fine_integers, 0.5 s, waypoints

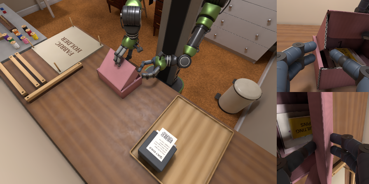R 482 -8 137, 64 -5 -77, 77 -5 64, 21, tips 0 -19 145, 12 19 147, -12 19 147. L 437 103 102, 95 -30 -10, -30 -95 2, 22, tips 0 20 145, 12 -19 146, -12 -19 146. Base. Camera 837 398 690, -42 -33 -84, -64 77 1
48214,-815,13706,18742,17421,6218,2067,0,-1896,14546,1151,1907,14718,-1151,1856,14674,43735,10255,10188,21657,-3136,19466,2173,0,1985,14513,1152,-1879,14628,-1151,-1916,14642,0,0,0

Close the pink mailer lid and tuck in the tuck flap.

46702,-727,11664,18302,16982,6718,1151,0,-1950,14537,1151,1797,14649,-1152,1851,14634,42591,14087,10815,21645,-3119,19496,2135,0,1992,14509,1151,-1851,14609,-1152,-1846,14640,-5,16,2
